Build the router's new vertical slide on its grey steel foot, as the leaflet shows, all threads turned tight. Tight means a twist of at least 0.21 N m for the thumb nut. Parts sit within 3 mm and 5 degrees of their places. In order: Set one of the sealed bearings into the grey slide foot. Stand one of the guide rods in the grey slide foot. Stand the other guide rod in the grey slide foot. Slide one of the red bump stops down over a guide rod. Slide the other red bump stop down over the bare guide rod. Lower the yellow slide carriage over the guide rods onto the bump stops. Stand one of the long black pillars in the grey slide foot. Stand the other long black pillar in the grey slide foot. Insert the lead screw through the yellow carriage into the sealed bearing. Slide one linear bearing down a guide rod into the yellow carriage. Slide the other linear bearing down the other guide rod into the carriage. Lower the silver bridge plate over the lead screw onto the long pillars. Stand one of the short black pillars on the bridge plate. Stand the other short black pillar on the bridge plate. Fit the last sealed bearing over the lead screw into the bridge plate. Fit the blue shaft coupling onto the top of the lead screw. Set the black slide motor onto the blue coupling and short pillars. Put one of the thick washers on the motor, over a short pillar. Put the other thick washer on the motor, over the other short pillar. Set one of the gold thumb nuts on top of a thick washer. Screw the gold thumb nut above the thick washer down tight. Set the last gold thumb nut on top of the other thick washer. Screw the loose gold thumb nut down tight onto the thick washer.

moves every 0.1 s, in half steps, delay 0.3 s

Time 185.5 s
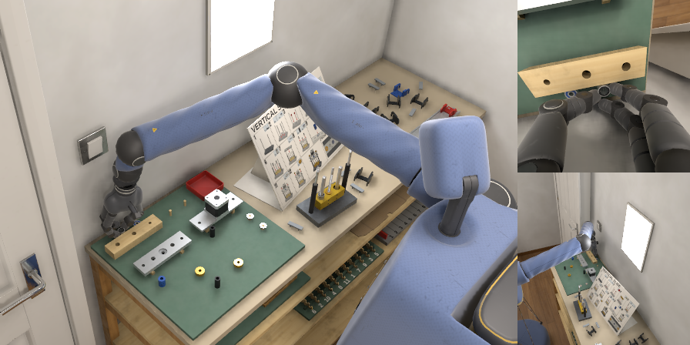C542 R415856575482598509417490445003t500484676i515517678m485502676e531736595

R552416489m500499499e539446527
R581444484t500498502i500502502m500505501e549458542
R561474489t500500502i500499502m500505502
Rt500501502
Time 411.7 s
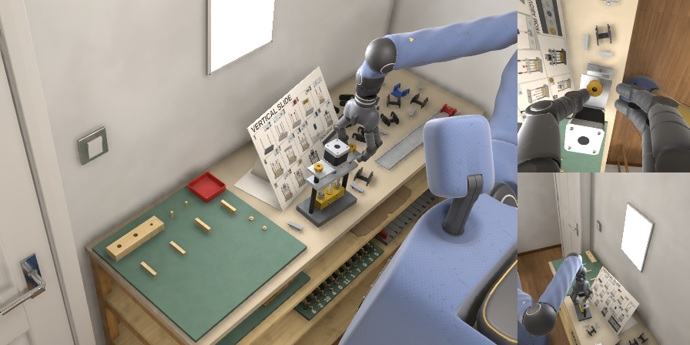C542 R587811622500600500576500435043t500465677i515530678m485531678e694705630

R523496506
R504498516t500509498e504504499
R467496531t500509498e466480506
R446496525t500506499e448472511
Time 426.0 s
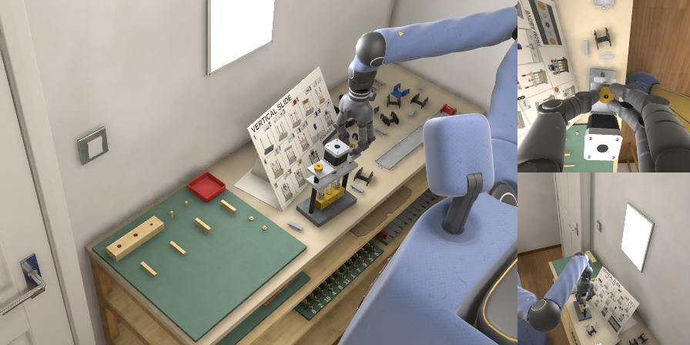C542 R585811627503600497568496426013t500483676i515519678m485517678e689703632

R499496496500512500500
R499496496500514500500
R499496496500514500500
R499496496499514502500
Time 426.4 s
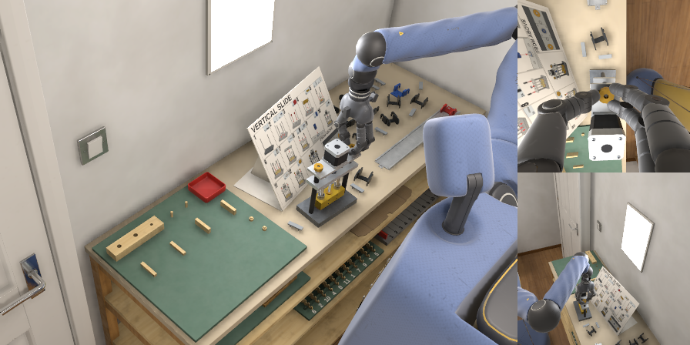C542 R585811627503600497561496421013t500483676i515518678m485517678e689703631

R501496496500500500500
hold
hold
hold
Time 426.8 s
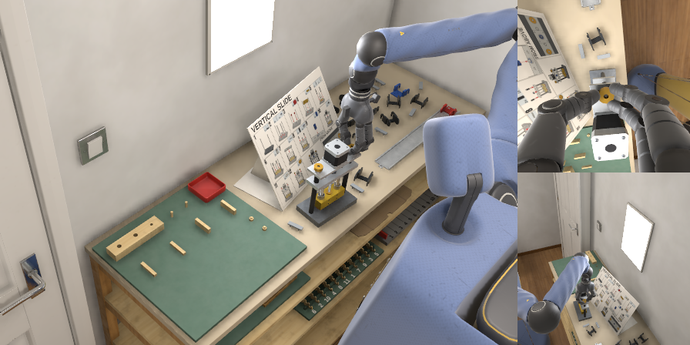C542 R586811627502600496554496416013t500482676i515518677m485517678e690704632

hold
Rt500524488i500481492m500480491
Rt500512495i500491497m500490496
Rt500499500i500500501m500500501
Rt500498500i500502500m500501500
R499498498t500498500i500503500m500503500
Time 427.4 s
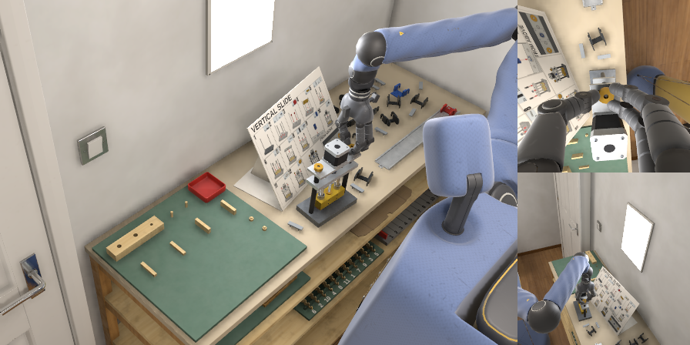C542 R586811627503600497557496418013t500482676i515518678m485517678e689704632

Rt500497499i500504499m500504499
Rt500496500i500505500m500506500
Rt500495501i500505500m500506500
Rm500504500
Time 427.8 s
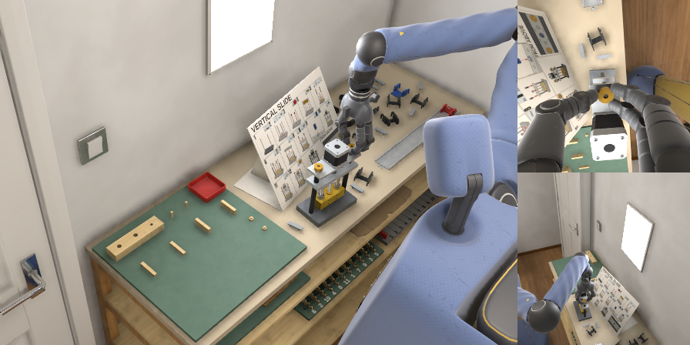C542 R586811627503600497556496417019t500479676i515521678m485519678e689704632

Ri500501500m500501500
Ri500499500
hold
hold
R501476496t500495500i500504500m500505500
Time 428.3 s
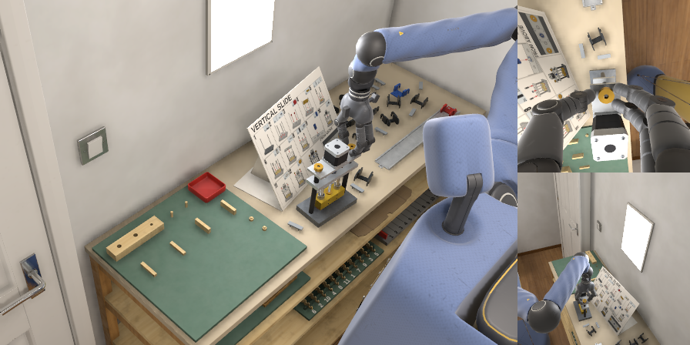C542 R585811627503600497556496417029t500474677i515526678m485525678e689704632

R502454492t500486500i500513500m500513500
R502436478502500501500t500485500i500515500m500515500e515478483
R504428460e516470479
R505422439502500501500e518470478
R508424430503500503500t500498500e519472476
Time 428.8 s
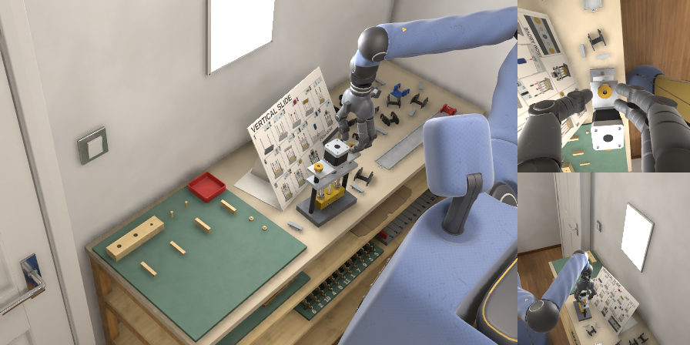C542 R586805626503600497556496417043t500466677i515532678m485532678e690703631

R508428430e519474476
R507436434502500501500e516476479
R505452448500500500500e510482484
R503468464e509490490
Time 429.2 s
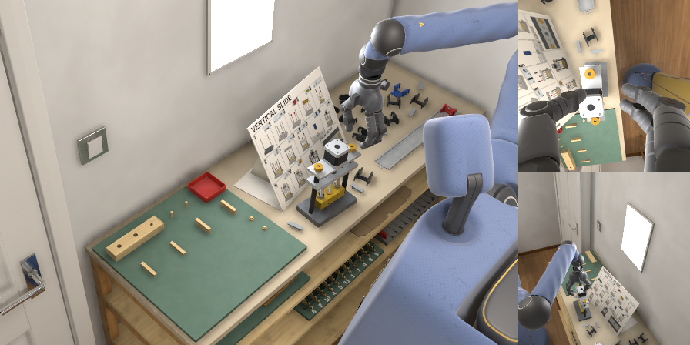C542 R587789614501600500556499417059t500459677i515540678m485540678e694695625

R501484482
hold
R499498496500500500500
hold
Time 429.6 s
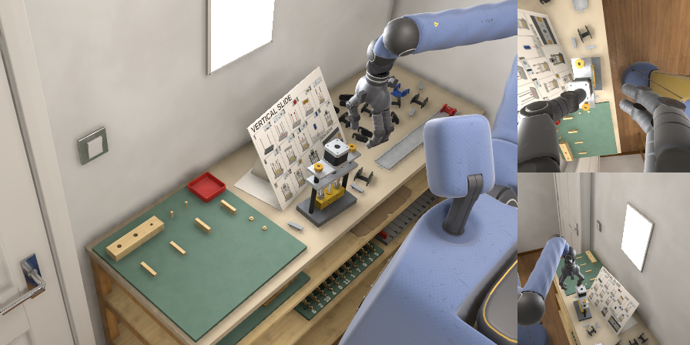C542 R588780605500600500556500417060t500458677i515540678m485540678e695690621

hold
hold
hold
hold
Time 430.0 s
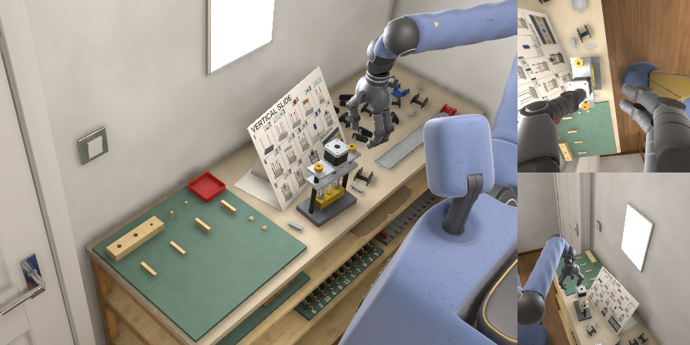C542 R588780604500600500556500417060t500458677i515540678m485540678e695689621

hold
hold
hold
hold
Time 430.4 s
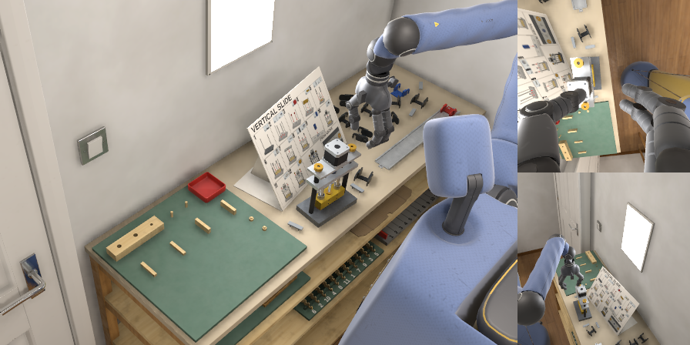C542 R588780604500600500556500417060t500458677i515540678m485540678e695689621

hold
hold
hold
hold
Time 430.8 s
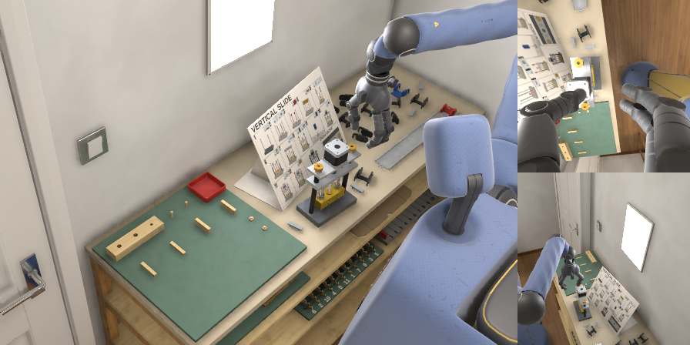C542 R588780604500600500556500417060t500458677i515540678m485540678e695689621

done
